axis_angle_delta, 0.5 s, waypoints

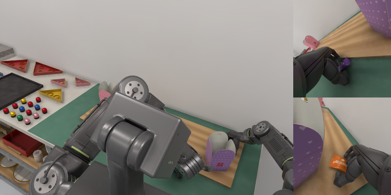R 641 -162 8, -25 25 -93, 74 67 -2, 31, tips 13 9 91, 13 70 91, 5 37 62, -9 34 55, -18 33 50. L 441 -6 1, 8 7 -99, -80 -59 -10, 20, tips 14 -17 91, 14 -61 92, 5 -37 62, -8 -34 55, -17 -33 50. Base. Camera -156 -120 734, 76 33 -56, 43 -90 5

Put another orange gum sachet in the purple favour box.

right position: 0.0 0.0 -0.3; rotation: -0.19 0.80 0.57 0.1; gripper: 2.4; thumb: 0.1 0.5 0.0; index: 0.1 -0.5 0.1; middle: 0.0 0.0 0.0; ring: 0.0 0.0 0.0; little: 0.0 0.0 0.0
left position: 0.0 0.0 -0.3; rotation: -0.77 -0.24 0.59 0.7; gripper: 1.2; thumb: 0.1 -0.5 0.0; index: 0.1 0.5 0.0; middle: 0.0 0.0 0.0; ring: 0.0 0.0 -0.1; little: 0.0 0.0 0.0
base: 0.0 0.0 0.0
